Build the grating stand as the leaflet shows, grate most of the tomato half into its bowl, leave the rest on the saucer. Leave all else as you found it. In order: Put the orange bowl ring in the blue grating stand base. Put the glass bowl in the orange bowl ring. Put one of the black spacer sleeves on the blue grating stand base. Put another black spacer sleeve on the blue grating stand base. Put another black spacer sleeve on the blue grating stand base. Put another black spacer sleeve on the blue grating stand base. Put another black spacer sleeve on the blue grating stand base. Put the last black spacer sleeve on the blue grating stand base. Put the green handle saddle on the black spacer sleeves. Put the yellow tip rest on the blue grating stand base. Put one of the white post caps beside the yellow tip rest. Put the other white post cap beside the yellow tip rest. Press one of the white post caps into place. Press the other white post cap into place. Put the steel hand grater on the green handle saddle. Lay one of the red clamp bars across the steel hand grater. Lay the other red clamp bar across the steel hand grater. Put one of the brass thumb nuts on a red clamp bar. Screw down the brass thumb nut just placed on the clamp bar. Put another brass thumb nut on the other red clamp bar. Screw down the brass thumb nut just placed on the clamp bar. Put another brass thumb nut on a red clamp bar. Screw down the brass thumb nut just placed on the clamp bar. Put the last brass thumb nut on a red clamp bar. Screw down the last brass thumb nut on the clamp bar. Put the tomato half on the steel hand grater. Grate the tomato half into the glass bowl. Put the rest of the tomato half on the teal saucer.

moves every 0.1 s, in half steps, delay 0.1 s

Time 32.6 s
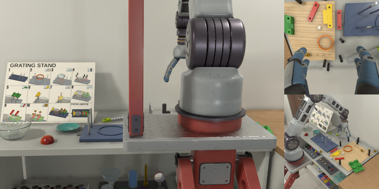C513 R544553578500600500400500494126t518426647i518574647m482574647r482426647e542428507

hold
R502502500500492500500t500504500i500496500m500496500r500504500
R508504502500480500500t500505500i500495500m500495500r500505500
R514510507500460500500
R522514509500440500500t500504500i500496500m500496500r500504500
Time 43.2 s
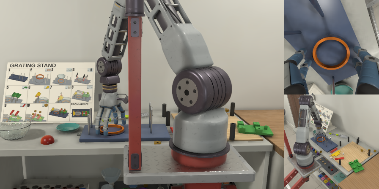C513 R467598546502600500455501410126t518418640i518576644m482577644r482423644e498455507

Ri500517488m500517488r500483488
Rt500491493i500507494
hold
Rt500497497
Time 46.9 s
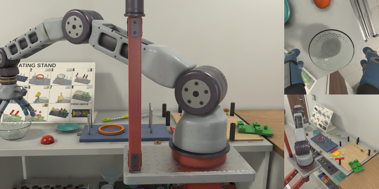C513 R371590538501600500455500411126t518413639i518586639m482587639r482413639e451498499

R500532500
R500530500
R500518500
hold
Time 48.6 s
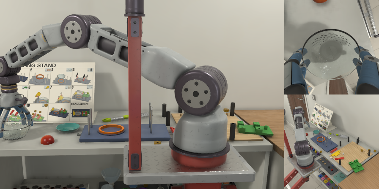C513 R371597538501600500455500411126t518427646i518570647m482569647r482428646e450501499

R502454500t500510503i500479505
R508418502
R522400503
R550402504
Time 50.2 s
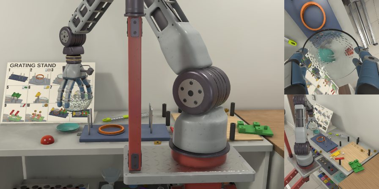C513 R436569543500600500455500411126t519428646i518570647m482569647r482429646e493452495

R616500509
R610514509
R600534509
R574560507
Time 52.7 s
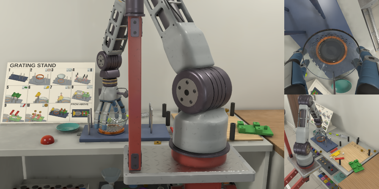C513 R467592546501600500455500411126t519425646i518575646m482573646r482426646e501453504

R500482500t500498500i500501500m500500501r500499501
R500462500t500494497i500504497m500505497r500495498
R500450500t500491494i500508495m500509494r500491495
R500454500t500494496i500507496m500508495r500493496
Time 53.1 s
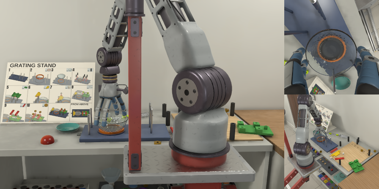C513 R467587546501600500455500411126t519421644i518576645m482575646r482423645e503451502

R500472500t500498499i500504498r500496498
R500488500
hold
R500500500
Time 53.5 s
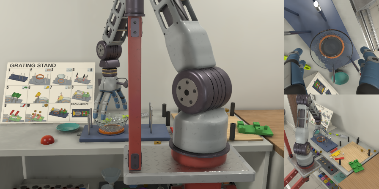C513 R468582546502600500455500411126t519417642i518582642m482582642r482418642e506448498

hold
Rt500501500m500500501r500501500
Rt500503501i500498501m500498501r500503501
Rt500505503i500495503m500494503r500505503
Rt500507504i500493504m500492504r500506504
Ri500494504r500506504
hold
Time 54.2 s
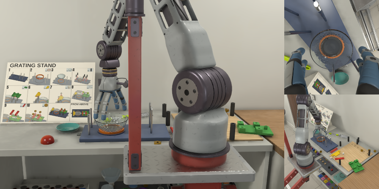C513 R468582546502600500455500411126t519424645i518577645m482577645r482423645e506448498

hold
Rm500499501r500501500
Ri500499500
R500488504500502500500t500504500i500496500m500495501r500504500
R498466508500508500500t500507500i500493500m500492500r500507500
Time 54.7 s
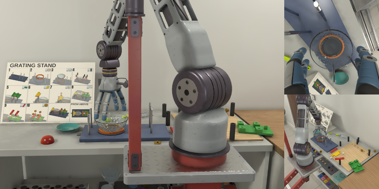C513 R468582546502600500454500411126t519426646i518574647m482574647r482426647e506448498

R491442524500526500500t500510500i500490500m500489500r500510500
R482424543500548502500t500510500i500490499m500489499r500510499
R480428551500556502500t500509500i500489500m500489500r500510500
R484450541500548500500t500507500i500489500m500489500r500510500
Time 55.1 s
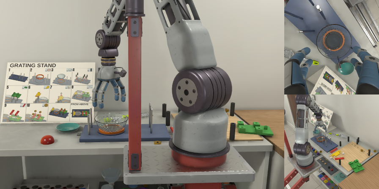C513 R465570552501600500435500424108t519438647i518562647m482561647r482438647e509446496

R489478526500532500500t500506500i500489500m500489500r500511500
R493492514500516500500t500506500i500489500m500489500r500511500
R498496506500506500500t500506500i500489500m500489500r500511500
Rt500507500i500488500m500488500r500511500
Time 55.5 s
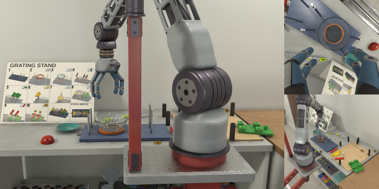C513 R463565557501600500422500438087t519446647i518549647m482548647r482451647e509446497

Rt500508500i500488500m500488500r500512500
Rt500509500i500488500m500488500r500512500
Rt500509500i500489500m500488500r500512500
Rt500509500i500488500m500489500r500512500
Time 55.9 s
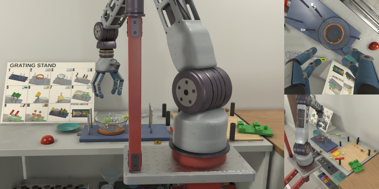C513 R463565557501600500421500438064t519456647i518536647m482535647r482464647e509446497

Rt500509500i500495500m500495500r500505500 B500500494
Rt500510500i500495500m500495500r500505500 B500500481
Rt500510500i500497500r500504500 B500500464
Rt500501500r500503500 B500500448
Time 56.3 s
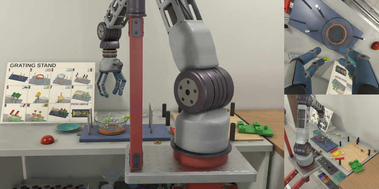C513 R471565561501600500419500442042t518469647i518527647m482526647r482473647e514446498

Rt500504499i500490498m500491498r500510498 B500500436
Rt500503500i500499500m500500499r500501500 B500500428
Rt500505500m500501500 B500500425
Rt500501500i500501500m500502500r500499500 B500500425
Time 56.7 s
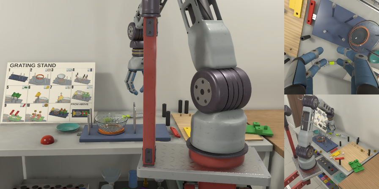C513 R501565570501600499410500456034t518472646i518522646m482522646r482478646e530446501

Rt500502500i500502500m500502501r500498500 B500500429
B500500438
B500500450
B500500466
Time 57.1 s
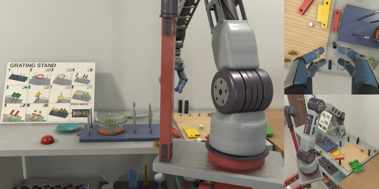C513 R536565575500600499403500474034t518474647i518524646m482525647r482476646e552446502

B500500482
hold
hold
R488498503500498500500 B500500500
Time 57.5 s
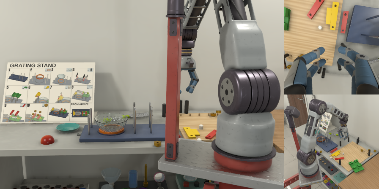C513 R545565575500600499402500479034t518475647i518525646m482525647r482475646e560446501

R474502507500496500500
R453524512500492500500
R439552517500490500500
R433570519500488500500
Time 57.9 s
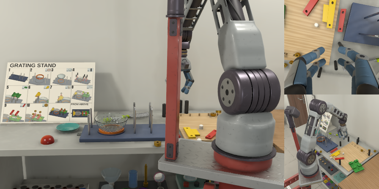C513 R539568577500600499403500475034t518475647i518525646m482525647r482475646e558448503

R437572517500490500500
R455560510502492502500
R478546505
R494526502
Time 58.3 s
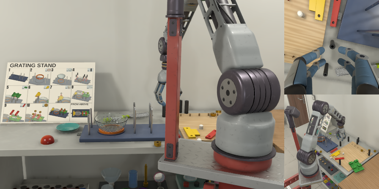C513 R528581580500600499405500469034t518475647i518525646m482525647r482475646e550455513

R498514502500500500500
hold
hold
R500512500
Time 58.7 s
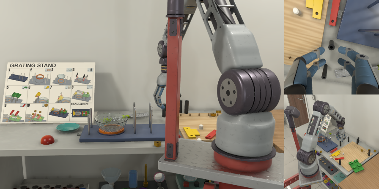C513 R527583580500600500405500469034t518475647i518525646m482525647r482475646e549457515

R500524500
R500530500
R500528500
R500528500
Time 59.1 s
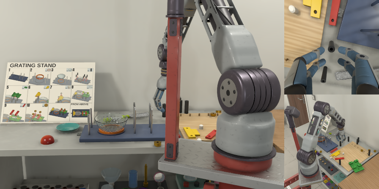C513 R527588580500600500405500469034t518475647i518525646m482525647r482475646e548458516

R500526500
R500516500
hold
hold
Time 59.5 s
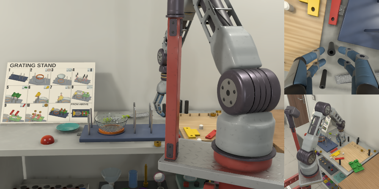C513 R527592580500600499405500469034t518475647i518525646m482525647r482475646e547461519

hold
Rt500503500i500497500m500496500r500503500
Rt500507500i500494500m500493500r500507500
Rt500510500i500490500m500490500r500510500
Rt500510500i500490500m500495500r500510500
Rt500505500i500495500m500494500r500505500
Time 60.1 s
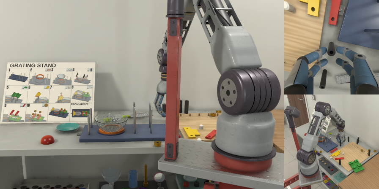C513 R527592580500600500405500469020t518483647i518518646m482518647r482482647e547461519

Rt500501500i500499500m500498500r500501500
Rt500509496i500486494m500485494r500512495
Rt500519491i500472486m500473486r500526487
Rt500526486i500464479m500467479r500533480
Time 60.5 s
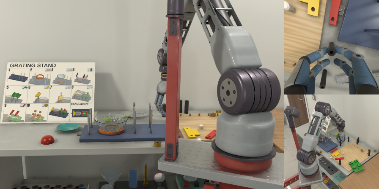C513 R527592580500600500405500469014t519485646i518515646m482509644r482491645e547461519

Rm500475484
R500490500t500526487m500475485r500525484
R500472500t500525487r500525485
R498446498
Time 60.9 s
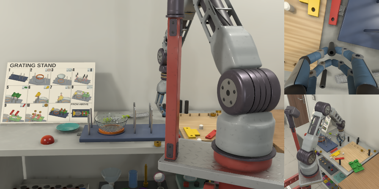C513 R527591580500600500405500469012t519487646i518515646m482505642r482495643e548460519

R494422496
R486408489t500523488i500467482m500477486r500524486
R475404479
R460414464t500522489i500468483m500478487r500522487
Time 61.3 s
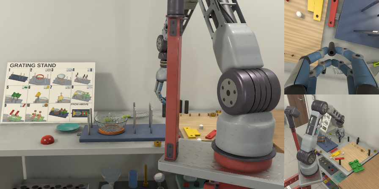C513 R526575578500600500405500469012t519487646i518515646m482504642r482495643e549454511

R444430451m500479488
R437446443i500469483
R433454441i500469484r500521488
R440468447
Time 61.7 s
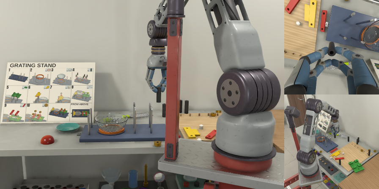C513 R514561569500600500405500469012t519487646i518515646m482505643r482495643e548447499

R458486462
R477500479t500521490i500470484m500480489
R488502491
R494502498
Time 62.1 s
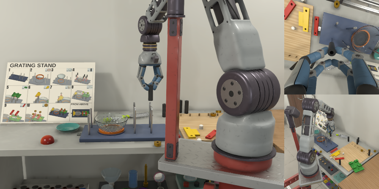C513 R507559562500600500405500469012t519487646i518515646m482505643r482495643e546445493

R498500500t500520490i500470485m500481489r500520489
Ri500471485r500519489
hold
R500500500
hold
R500506500
R500510500
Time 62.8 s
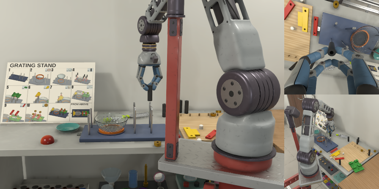C513 R506559561500600500405500469012t519486646i518515646m482505643r482495643e546445493

R500514500
R502512500
R502512500
R500510498
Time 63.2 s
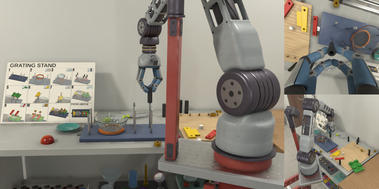C513 R506561562500600500405500469012t519486646i518515646m482505643r482495643e545446494

R500508498
R500504500
hold
hold
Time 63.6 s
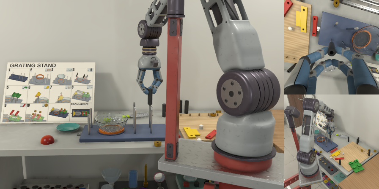C513 R506563561500600500405500469012t519486646i518515646m482505643r482495643e545446495

hold
R500514500
R500530500
R500544500
R500546500
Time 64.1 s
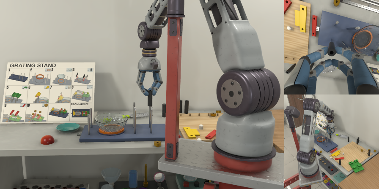C513 R506565561500600500405500469012t519486646i518515646m482505643r482495643e544447496

R500548500
R500550500
R500550500
R500550500
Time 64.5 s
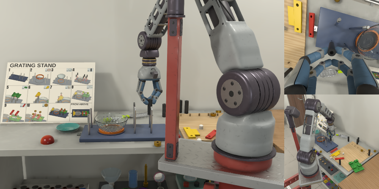C513 R506575562500600500405500469012t519486646i518515646m482505643r482495643e542450501

R500548498
R500546500
R500538500
R500528500
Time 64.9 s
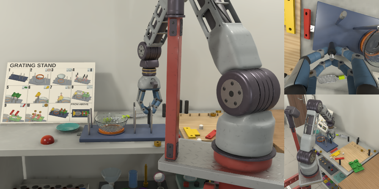C513 R506585561500600500405500469012t519486646i518515646m482505643r482495643e539454506

hold
R500504500
R500502500
hold
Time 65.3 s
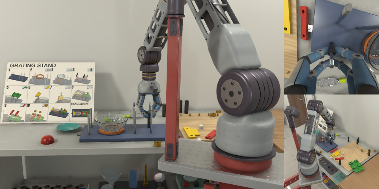C513 R506588561500600500405500469012t519487646i518515646m482505643r482495643e538455507

hold
Rt500511496i500484494m500490495r500511495
Rt500501500i500499500m500499500r500501500
Rt500499500i500501500m500501500r500499500
hold
Rt500499499m500500499r500500499
Ri500501500m500501500r500499500
Rt500495500i500504500m500505500r500495500
Rt500491500i500508500m500512502r500489502
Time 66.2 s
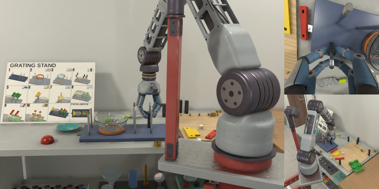C513 R506589561500600500405500469018t518484646i518517646m482507643r482492644e537455507

Rm500513502r500488502
Rt500497500i500503500m500511502r500490502
R500492500t500500501i500501501m500507502r500493502
R500474500t500499500i500501500m500506501r500494501
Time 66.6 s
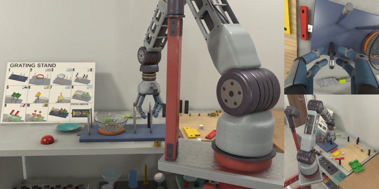C513 R506589561500600500405500469032t518476646i518524646m482520645r482480646e537455507

R502448504t500499501m500504501
R504422510t500499500
R509412526
R519424555
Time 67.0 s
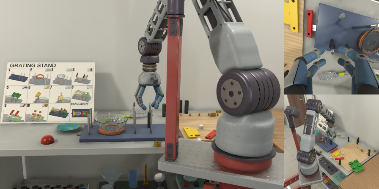C513 R507577563500600500405500469033t519475647i518525646m482524646r482475646e540452503

R530450581
R536478596
R537500602
R539516604
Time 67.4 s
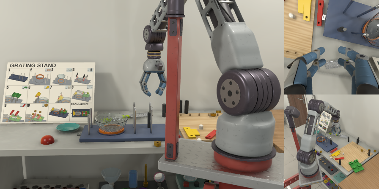C513 R513568579500600499405500469033t518475647i518525646m482524646r482475646e545452506

R539522604
R539524602
R537530598
R534540590
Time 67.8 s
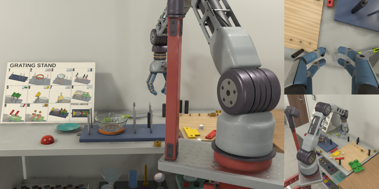C513 R521572600500600499405500469033t518475647i518525646m482524646r482475646e546462520

R527548573
R516546545
R505538518
R500524504
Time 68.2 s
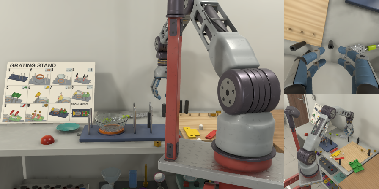C513 R525581612500600499405500469033t518475647i518525646m482524646r482475646e547474532

R500512502
hold
hold
hold
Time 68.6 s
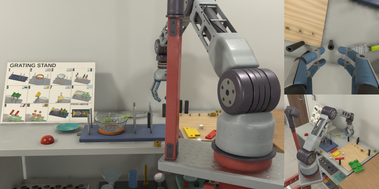C513 R525583613500600500405500469033t518475647i518525646m482524646r482475646e547476533

R502512500
R502522500
R502530500
R500530500
R500530500
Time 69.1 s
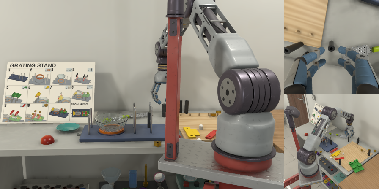C513 R526587613500600500405500469033t518475647i518525646m482524646r482475646e547477534

R500524500
R500514500
hold
hold
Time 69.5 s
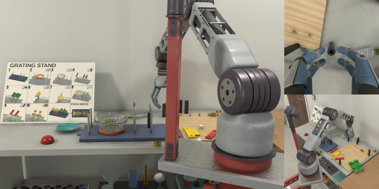C513 R526592613500600499405500469033t518475647i518525646m482524646r482475646e547479536

hold
Rt500503500i500497500m500497500r500503500
Rt500507500i500493500m500493500r500507500
Rt500510500i500490500m500490500r500510500
Rt500503500i500498500m500498500r500502500
Rt500507497i500489496m500489496r500511496
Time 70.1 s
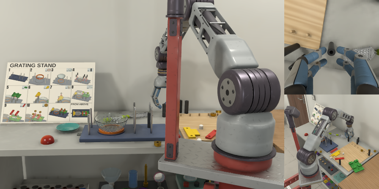C513 R526592613500600500405500469019t519483647i518518647m482518647r482482647e547479536

Rt500517493i500476489m500476489r500524489
Rt500526487i500464480m500464480r500536480
Rt500525487i500466481r500529483
R500490498t500525487i500466481m500476486r500524486
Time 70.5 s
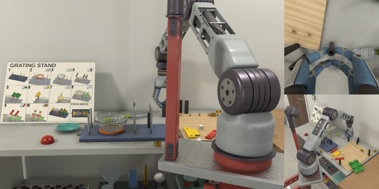C513 R526592613500600500405500469013t518486645i518514645m482505641r482495641e547479536

R498470496500502500500
R493448486500514500500
R483436471500528500500
R472434449500548500500
